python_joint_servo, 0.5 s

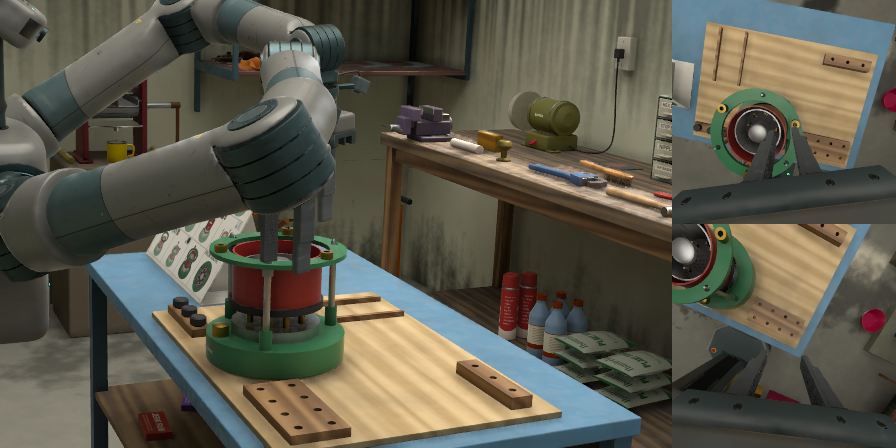R joints 126 58 -96 129 -60 98 -126, 414 -285 267, 0 0 -100, 30 -95 0, 60. L joints 126 4 -105 87 -57 84 -84, 553 -65 280, 6 6 -100, 35 -94 -4, 29. Torso joints 625. Base. Camera -115 -1632 646, 40 89 -22, 92 -40 4
right.servo_j([2.199, 1.017, -1.669, 2.243, -1.046, 1.706, -2.198])
right.gripper.move(0.060)
left.servo_j([2.206, 0.075, -1.837, 1.524, -1.002, 1.472, -1.462])
left.gripper.move(0.029)
torso.move(0.625)
base.move(0.000, 0.000, 0.000)

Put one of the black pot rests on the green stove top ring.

right.servo_j([2.197, 1.018, -1.670, 2.243, -1.048, 1.706, -2.200])
left.servo_j([2.227, 0.321, -1.750, 1.791, -1.002, 1.525, -1.785])
left.gripper.move(0.043)
